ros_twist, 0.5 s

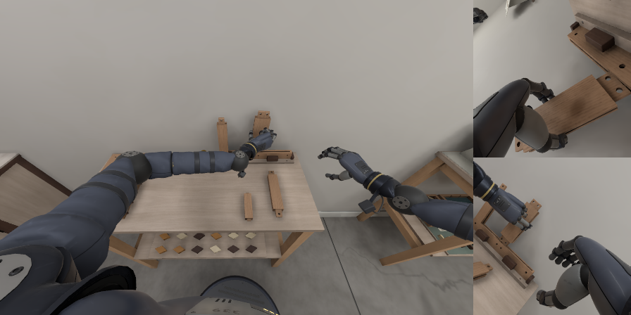R 562 -225 170, 51 39 -76, 60 47 65, 57, tips 15 11 125, 21 83 126, 4 83 125, -12 84 122, -28 86 109. L 697 31 177, 97 23 -7, -23 97 4, 58, tips 15 -10 124, 24 -83 126, 6 -83 125, -10 -43 56, -22 -42 51. Base. Head 12 47. Camera 128 16 617, 67 14 -73, 21 -98 0

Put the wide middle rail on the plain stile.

right_twist: {linear: {x: 0.000, y: 0.000, z: 0.000}, angular: {x: 0.00, y: 0.00, z: 0.00}}
right_gripper: {position: 0.058}
right_thumb: {thumb_x: 0.000, thumb_y: 0.000, thumb_z: 0.000}
right_index: {index_x: 0.000, index_y: 0.000, index_z: 0.000}
right_middle: {middle_x: 0.000, middle_y: 0.000, middle_z: 0.000}
right_ring: {ring_x: 0.000, ring_y: 0.000, ring_z: 0.000}
right_little: {little_x: 0.000, little_y: 0.000, little_z: 0.000}
left_twist: {linear: {x: 0.001, y: -0.005, z: -0.005}, angular: {x: -0.02, y: 0.00, z: 0.00}}
left_gripper: {position: 0.044}
left_thumb: {thumb_x: 0.000, thumb_y: 0.000, thumb_z: 0.000}
left_index: {index_x: 0.000, index_y: 0.000, index_z: 0.000}
left_middle: {middle_x: 0.000, middle_y: 0.000, middle_z: 0.000}
left_ring: {ring_x: 0.000, ring_y: 0.000, ring_z: 0.000}
left_little: {little_x: 0.000, little_y: 0.000, little_z: 0.000}
cmd_vel: {linear: {x: 0.000, y: 0.000}, angular: {z: 0.000}}
head: {pan: 0.00, tilt: 0.00}
